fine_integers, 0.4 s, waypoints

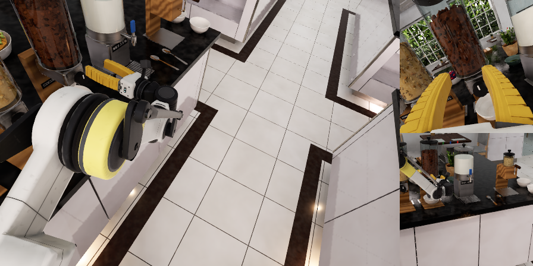R 218 771 1167, -71 71 0, 68 68 -26, 60. Camera 260 107 1681, 32 53 -79, 93 -31 17
21824,77057,116699,-7926,-13724,-4111,6049

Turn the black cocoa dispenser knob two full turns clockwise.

21843,77005,107632,-7945,-13709,-4126,6020
